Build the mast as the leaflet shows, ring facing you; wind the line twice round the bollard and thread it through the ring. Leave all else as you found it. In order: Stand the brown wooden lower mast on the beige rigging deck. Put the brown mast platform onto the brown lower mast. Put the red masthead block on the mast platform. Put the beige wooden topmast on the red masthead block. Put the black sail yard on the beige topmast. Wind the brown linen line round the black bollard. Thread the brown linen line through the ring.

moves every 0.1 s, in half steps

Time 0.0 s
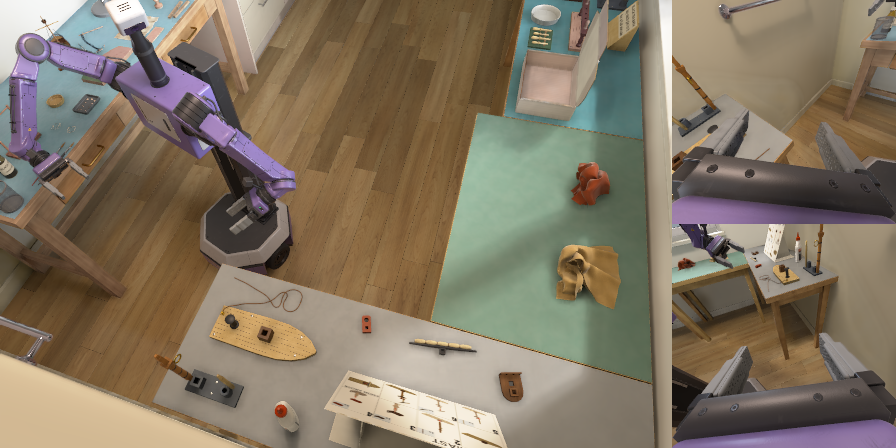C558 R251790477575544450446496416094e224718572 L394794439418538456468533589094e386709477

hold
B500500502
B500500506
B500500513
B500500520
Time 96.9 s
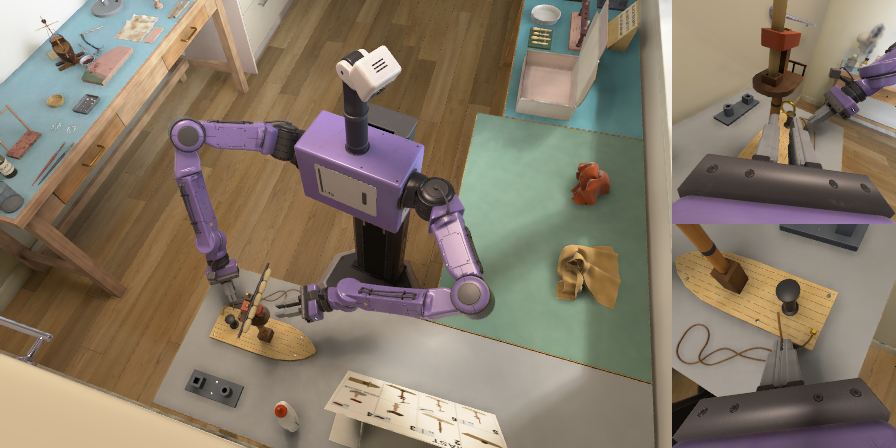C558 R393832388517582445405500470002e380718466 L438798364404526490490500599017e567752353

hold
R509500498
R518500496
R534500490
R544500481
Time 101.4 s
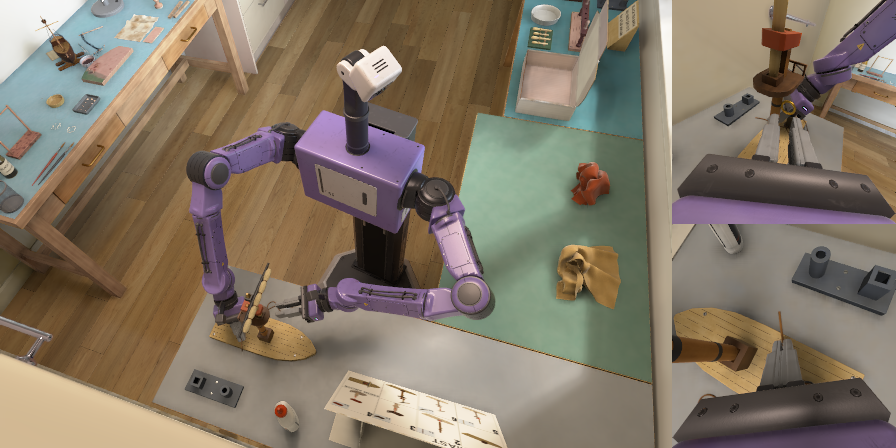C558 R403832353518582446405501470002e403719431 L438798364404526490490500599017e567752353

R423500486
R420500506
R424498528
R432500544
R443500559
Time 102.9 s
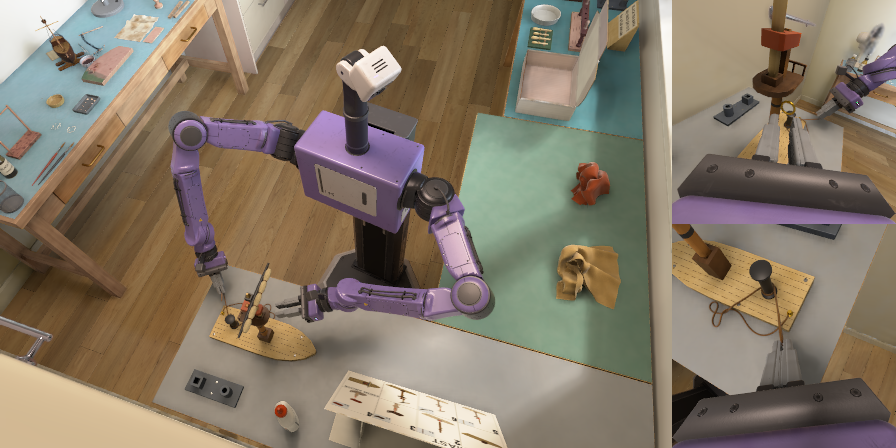C558 R383832397517582445405500470002e383713466 L438798364404526490490500600017e567752353

R527500617e485494610
R526500606e493494597
R523500593e501492581
R516502571e504494557
R512502549
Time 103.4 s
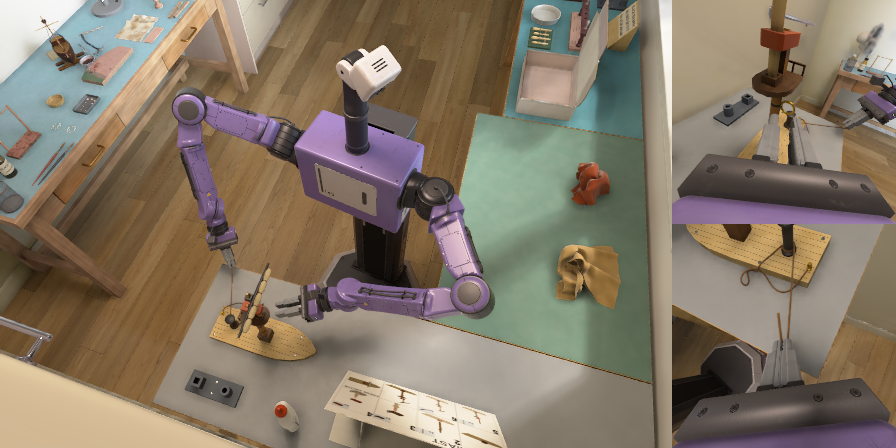C558 R388832420517582445405500470002e381712488 L438798364404526490490500599017e567753353

hold
hold
R499500502
hold
hold
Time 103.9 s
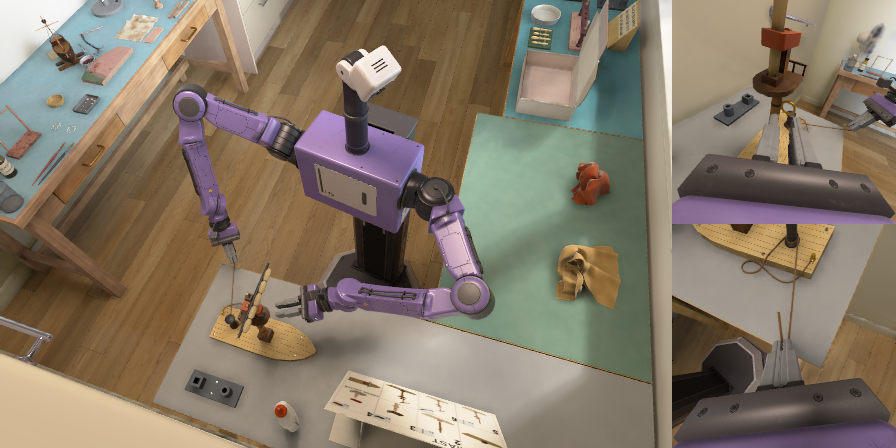C558 R389832423517582446405500470002e381711490 L438798364404526490490500599017e567752353

hold
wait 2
R501498496500496500500
R500496492498492501500
R497488479495480505500
R496478462492466508500
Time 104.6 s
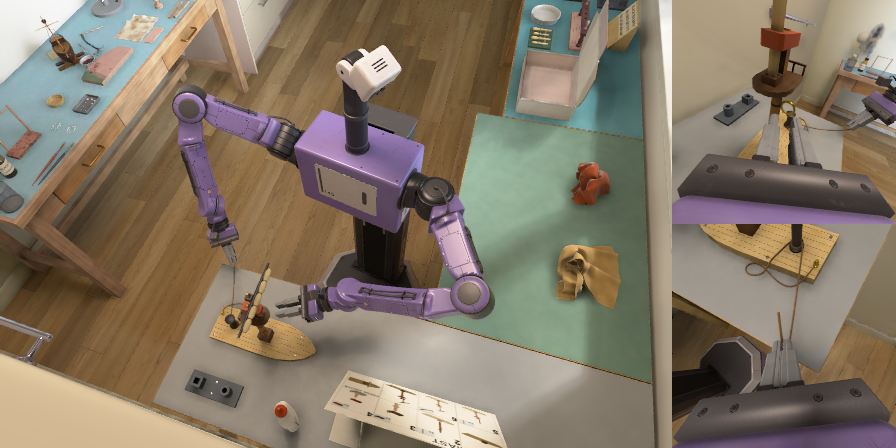C558 R389831420520581446407498463002e382710487 L438798364404526490490500599017e567752353

R496468439489452511500
R503462420487444517500
R509460405483450526500
R515460398478462536500
R519464404474482543500
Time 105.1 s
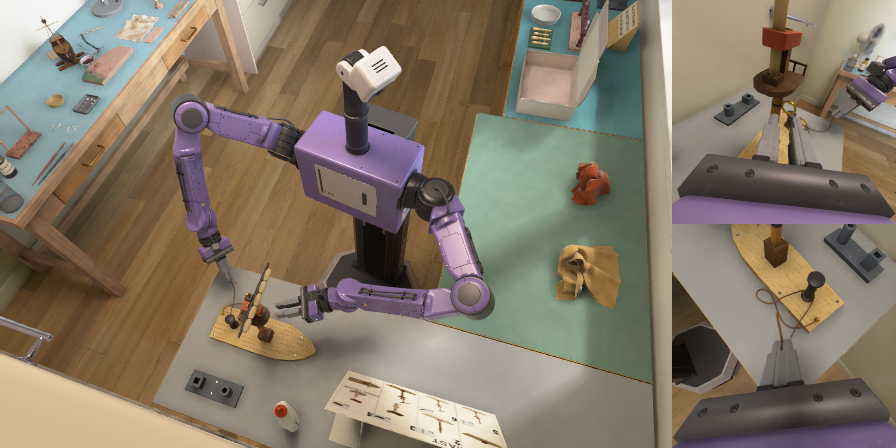C558 R390823401524580445428476434002e386706473 L438798364404526490490500599017e567752353

R525468414473498549500
R535464422465504553500e422654632
R538450427458506557500
R542430428446500556500
R551418431441490553500
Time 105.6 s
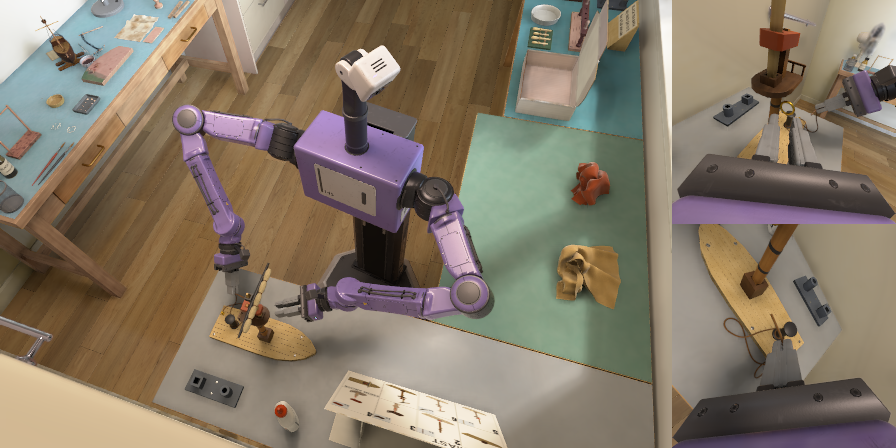C558 R398813384495564423448433448002e373733492 L438798364404526490490500599017e567752353

R562420438445478543500
R563432442454474533500
R549452447467478522500
R530470448478484513500
R515484452488492507500
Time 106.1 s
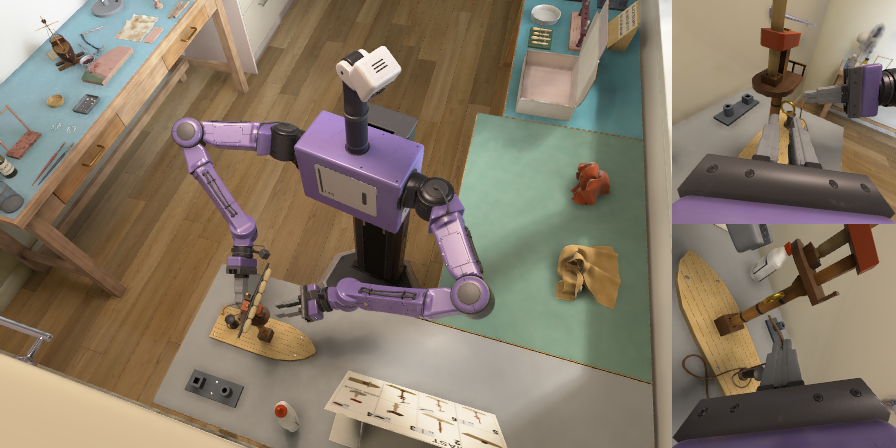C558 R409801371497539408472411464002e371739485 L438798364404526490490500599017e567752353

R504494460
R501498471
R500500484
hold
hold
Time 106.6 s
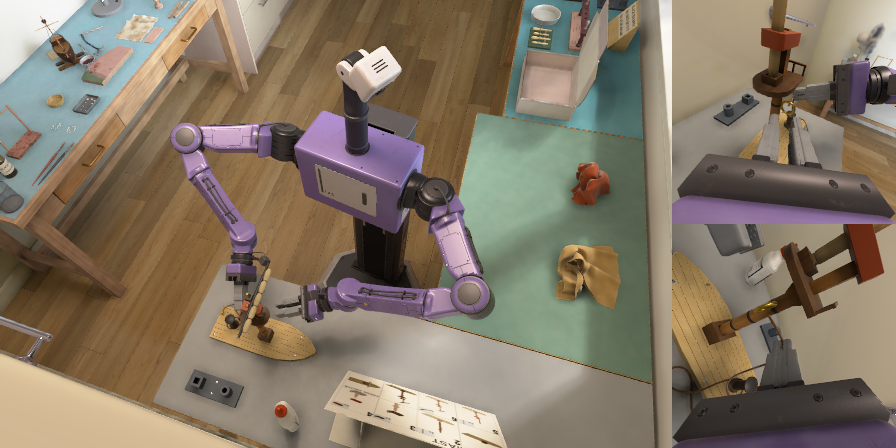C558 R409801366497537407473411465002e372738478 L438798364404526490490500599017e567752353

hold
hold
hold
hold
hold
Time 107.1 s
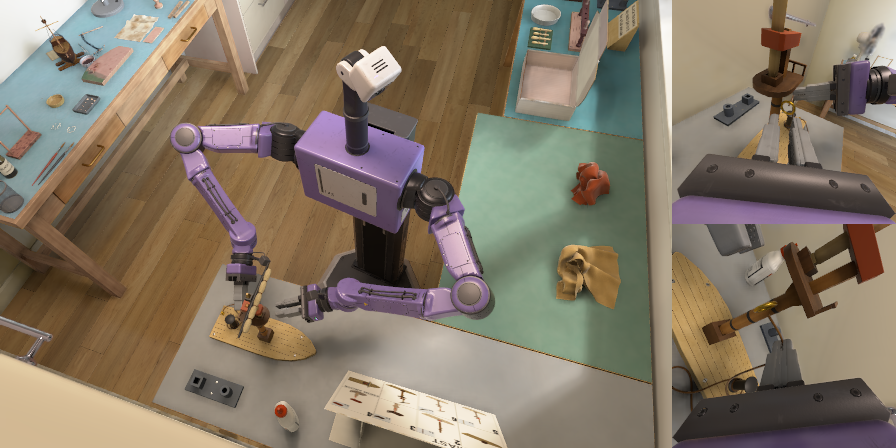C558 R409801366497537407473411465002e372738478 L438798364404526490490500599017e567752353

hold
hold
hold
hold
R502498501 L498500499
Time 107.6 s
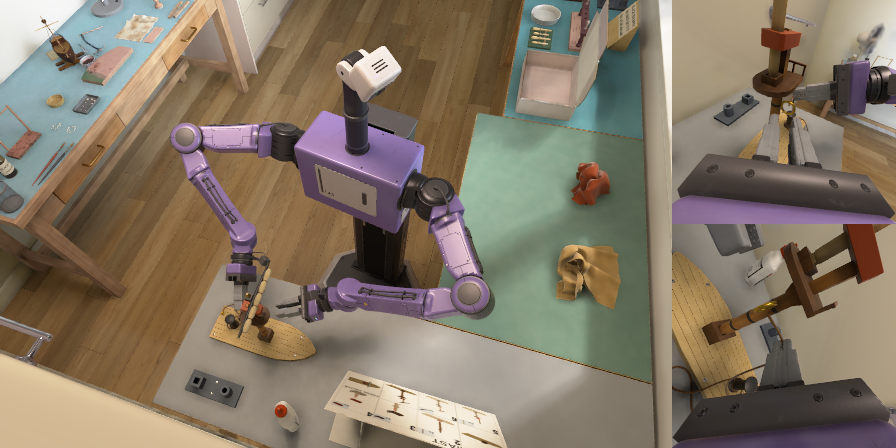C558 R409801366497537407473411465002e372738478 L438798364404526490490500599017e567752353

R506498500 L494502500
R511498499 L487504501
R513498499 L481504501
R517498498 L477506500
R519500499 L473506499
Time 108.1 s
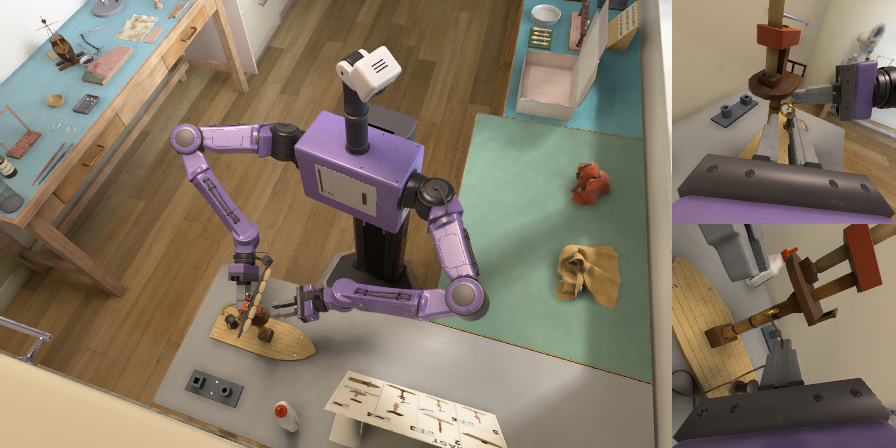C558 R411800366497537407473411465002e372738477 L435798364404526490490500600017e564753353

R521502497 L473508499
R521502497 L475506500
R523502498 L477506500
R523502500 L480506499
R521502499 L484506500
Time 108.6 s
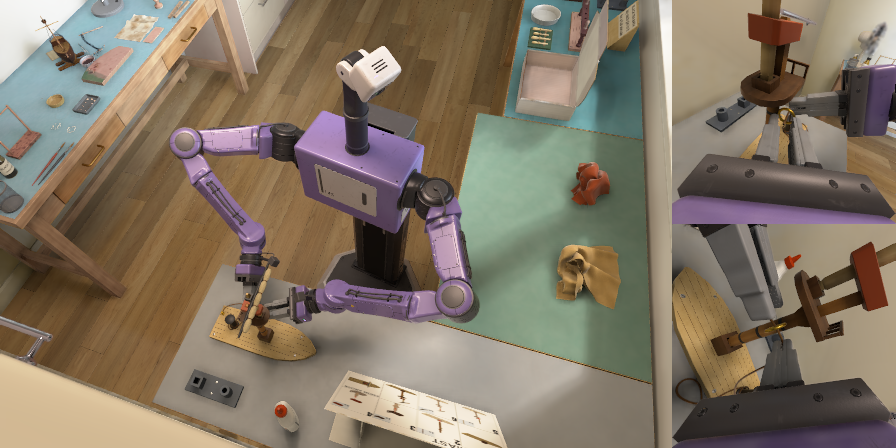C558 R417801365497537407473411465002e372737472 L429800364404526490490500599017e558754352

R517502498 L488504499
R513500497 L490502497
L494500498
R504500499
hold
